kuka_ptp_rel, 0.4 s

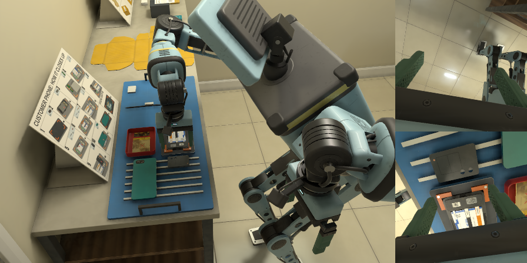R joints 143 24 -100 111 -74 82 5, 442 -57 878, 0 0 -100, 98 -18 0, 80. L joints 70 125 -5 122 134 -101 24, 279 425 1067, 0 0 -100, 0 -100 0, 110. Torso joints 288. Base. Camera 558 736 1662, -17 -72 -68, -96 27 -4

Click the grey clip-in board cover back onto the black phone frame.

R: PTP_REL {A1 -1.46, A2 -6.13, A3 0.25, A4 -5.35, A5 -0.43, A6 -0.40, A7 0.85}
L: PTP_REL {A1 -0.07, A2 -0.06, A3 -0.09, A4 0.24, A5 -0.09, A6 0.18, A7 0.15}
SET_torso({t1 1.6})
